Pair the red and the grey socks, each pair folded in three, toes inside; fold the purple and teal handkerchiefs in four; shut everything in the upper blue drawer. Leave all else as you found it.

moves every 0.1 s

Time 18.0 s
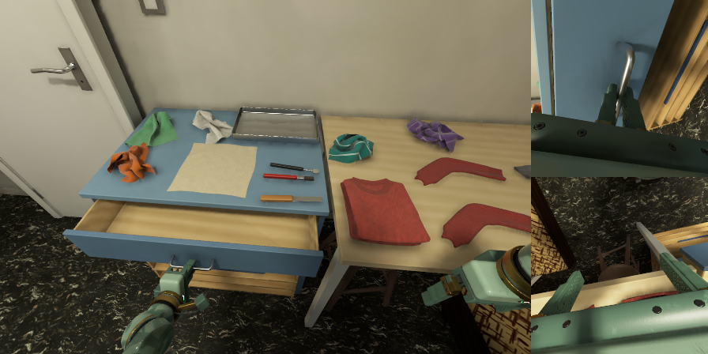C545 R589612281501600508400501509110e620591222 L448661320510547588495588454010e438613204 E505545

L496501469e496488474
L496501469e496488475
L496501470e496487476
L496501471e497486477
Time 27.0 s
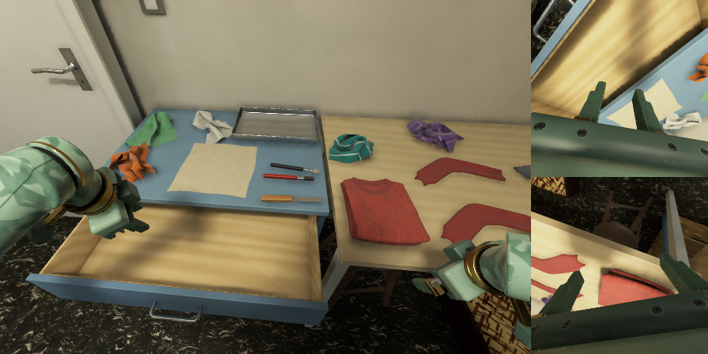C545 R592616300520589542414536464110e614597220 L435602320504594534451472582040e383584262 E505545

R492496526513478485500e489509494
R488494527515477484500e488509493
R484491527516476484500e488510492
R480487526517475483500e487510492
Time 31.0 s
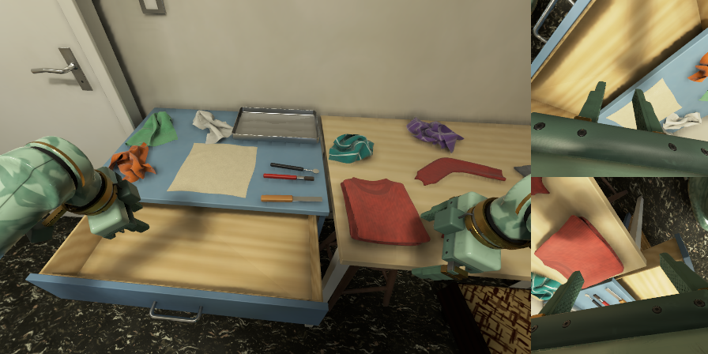C545 R579603305493594532458526413110e620589238 L435602320504594534451472582040e383584262 E505545

R514496502502494489500e503496502
R510497501502495492500e502497501
R506498500501498494500e501498501
R503499500500499497500e500499501
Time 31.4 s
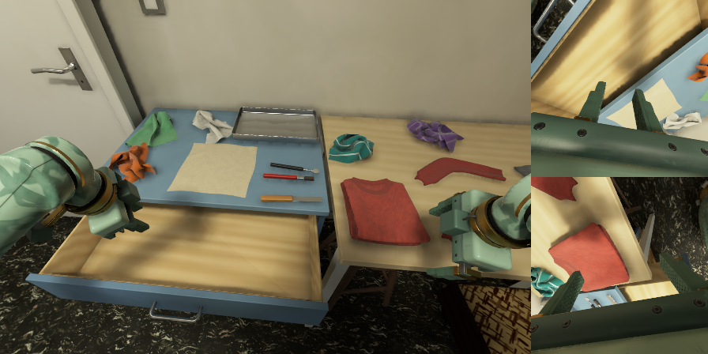C545 R584602306503594534468533411110e621588238 L435602320504594534451472582040e383584262 E505545

hold
hold
hold
B501498500
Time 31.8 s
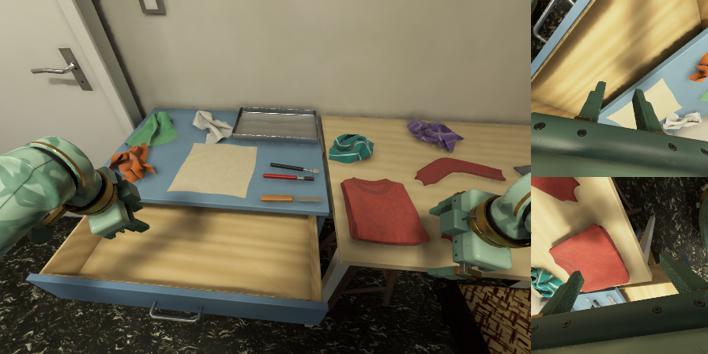C545 R584602306503594534468533411110e621588239 L435602320504594534451472582040e383584262 E505545

B502493500
B504486500
B507479500
B509473500
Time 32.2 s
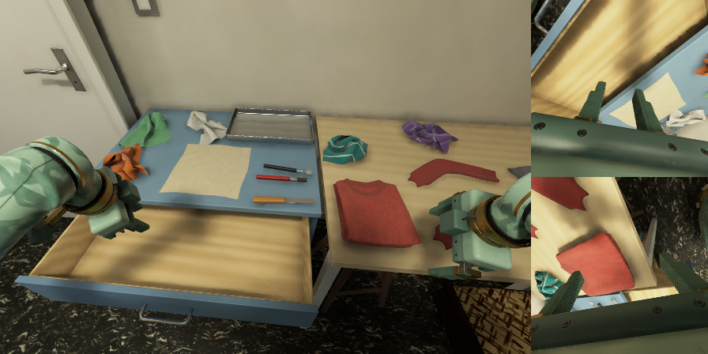C545 R584602306504594534468533411110e620588238 L435602320504594534451472582040e382584262 E505545

B511466500
B514459499
L501499500 B516453499
B517448500
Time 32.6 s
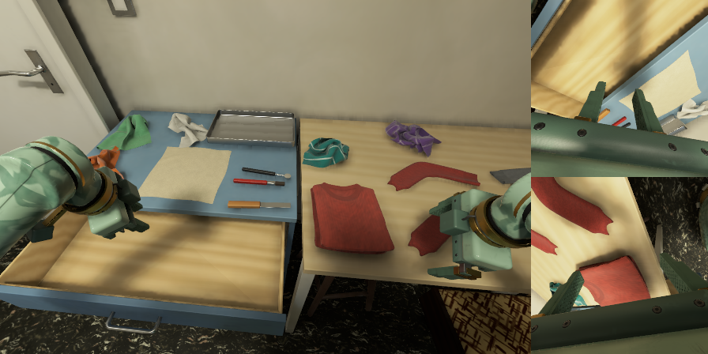C545 R584602306503594534468533411110e618588238 L435602320504594534451472582040e380584261 E505545

B518445500
B520440500
B521437499
B522435499
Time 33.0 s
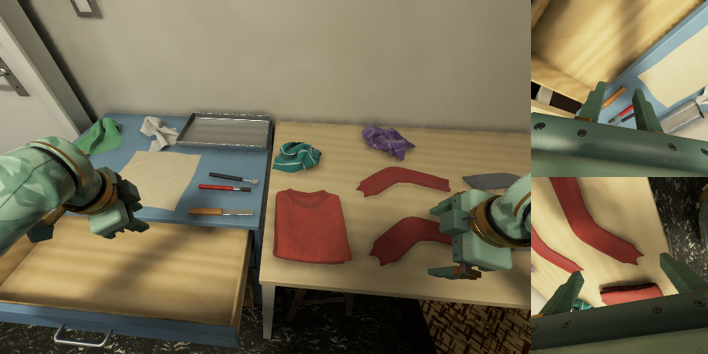C545 R584602306503594534468533411110e617588238 L435602320504594534451472582040e379584261 E505545

B522434500
B522432500
B522434499
B522435499
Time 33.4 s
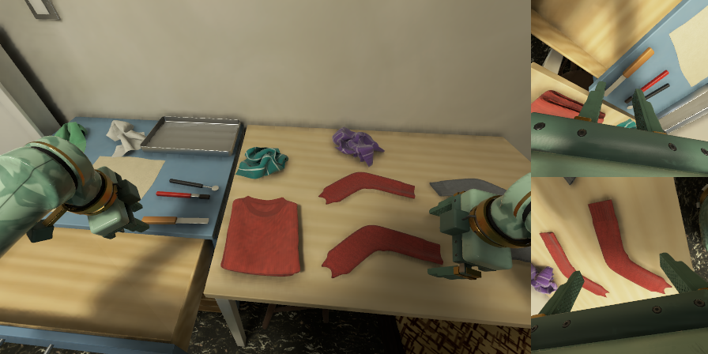C545 R584602306503594534468533411110e617588238 L435602320504594534451472582040e379584261 E505545

B521436500
B520438500
B519442499
B518446499
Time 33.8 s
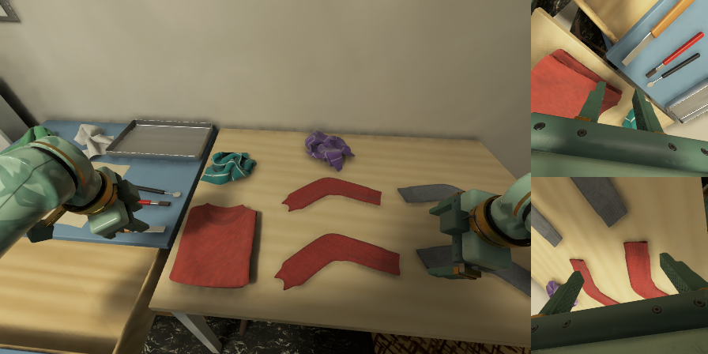C545 R584602306503594534468533411110e618588238 L435602320504594534451472582040e380584261 E505545

B517451500
B515456500
B512462500
B510469500
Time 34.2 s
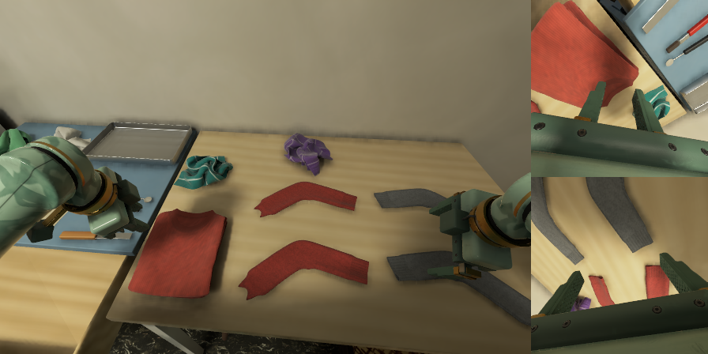C545 R584602306503594534468533411110e619588238 L435602320504594534451472582040e381584261 E505545

B508475500
B506482500
B504490500
hold
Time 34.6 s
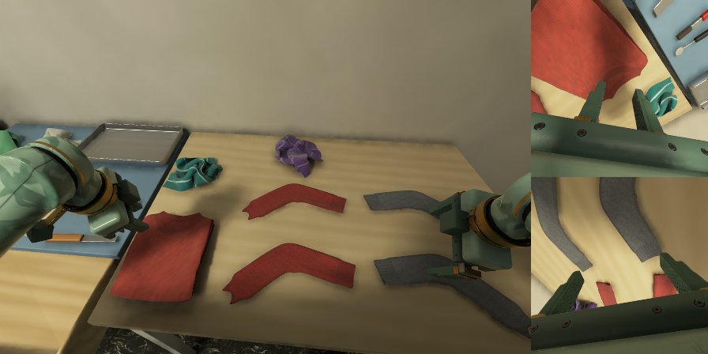C545 R584602306503594534468533411110e620588239 L435602320504594534451472582040e382584262 E505545

R498499499
hold
hold
hold
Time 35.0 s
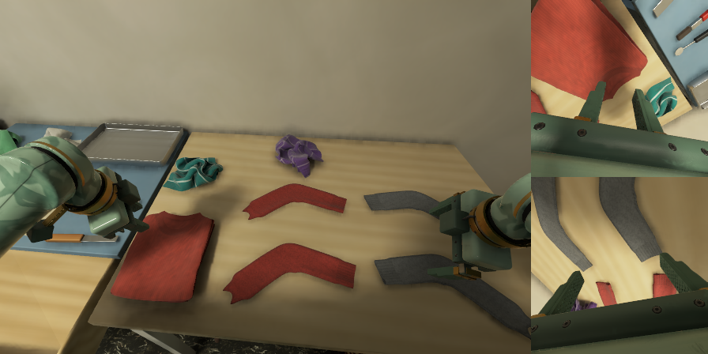C545 R584602306503594534468533411110e621588239 L435602320504594534451472582040e383584262 E505545

hold
hold
E488500
E463500
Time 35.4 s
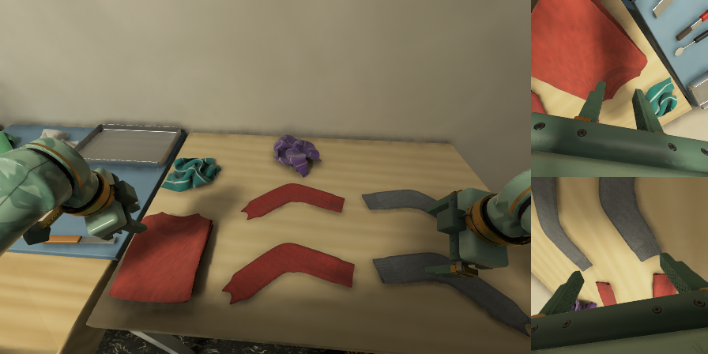C545 R582602308503594534471533410110e621588242 L433602319503594534449472581040e382584259 E504545

E437500
E425500
E436500
hold
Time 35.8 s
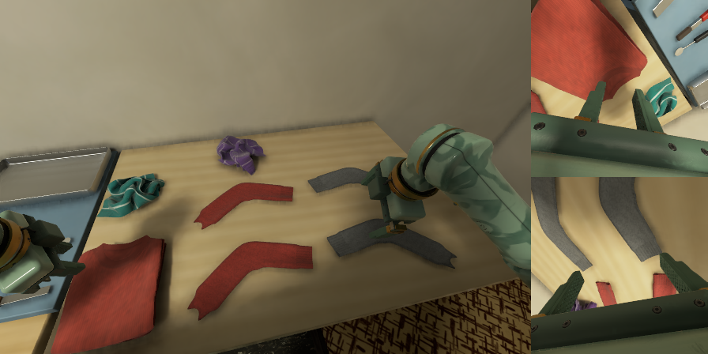C545 R557602328493594533497533406110e612588275 L410602296493594534428472563040e379584224 E487545

hold
hold
hold
hold
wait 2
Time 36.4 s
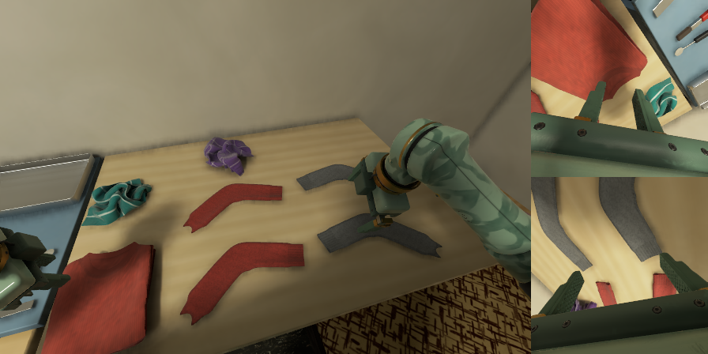C545 R553602330492594533500533406110e610588279 L408602292492594533426472561040e379584220 E485545

R493503505499500500494e497496508 L507499506499500500500
R486506510497500499487e493494517 L514500514497500499500
R483508514496501499500 L518501519496499499500
R480509515496501499491 L520502521496499499500
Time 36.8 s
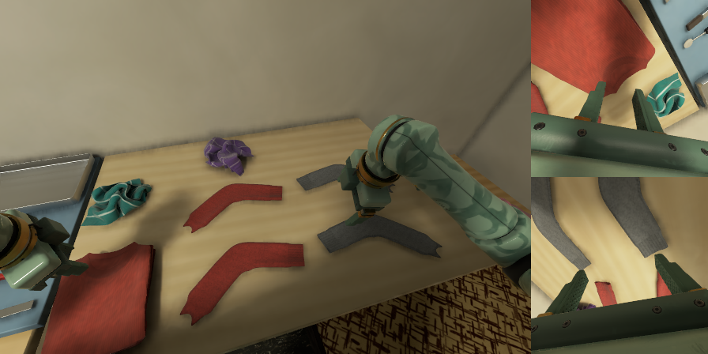C545 R547605334493596529500529404088e607586285 L414602299492595529425475561040e380583229 E485545

R477510516495500499500e479499521 L523503522495500499500e508493536
R476511518495500499490e477498522 L525506524495500498500e511494537
R475512519495501499500 L526508526495499498500e516498536
R473512519495501499490 L527509527495499498500e520499536
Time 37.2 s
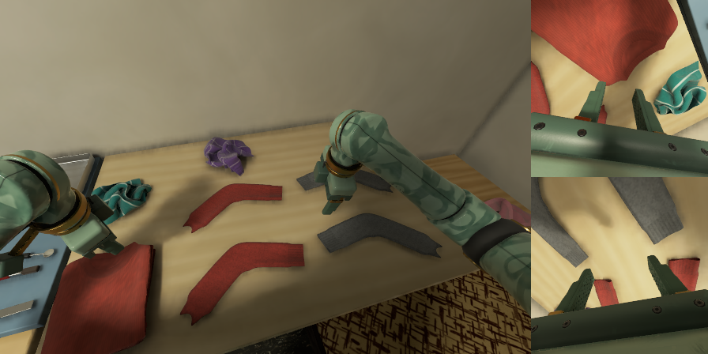C545 R537610343496598520500520402068e596586294 L425605310494598520424482562040e385581245 E485545

R472511520495500500500 L528510527495499498500
R472512520495500499490 L529512528495499498497
R473512520495501499500 L529513528495499498500
R473512519495501499491 L528514527495500498500
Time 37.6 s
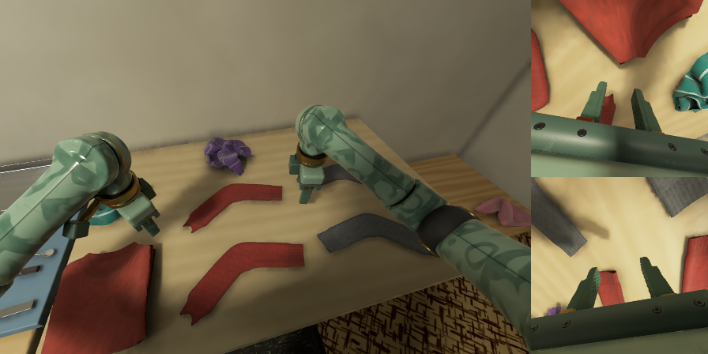C545 R525616352498599512499512401049e580587302 L437611322496599511422490562037e397581260 E485545

R474512519495500499500 L527515526495500498500
R475511518495500499493 L526516525496499498500e537508520
R476510517496501500500 L524516523496499498500e537507517
R478509515497501500494 L522516521496499498500
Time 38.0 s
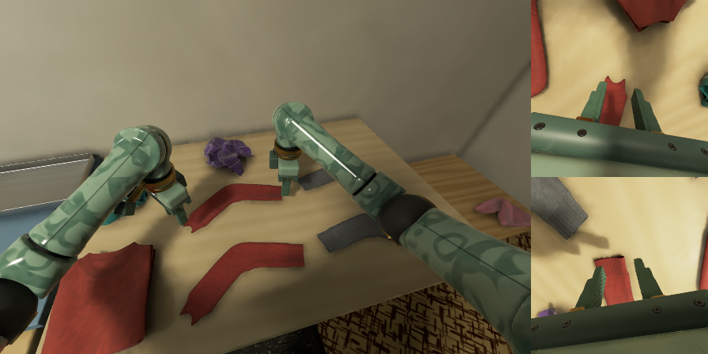C545 R514621360499600503498503400036e564585306 L448618333499600503422497562037e413583270 E485545

R481508513497500499500 L519515519497499499500
R485506511498500499500 L516514516498500499500
R491503506499500500500 L510509509
hold
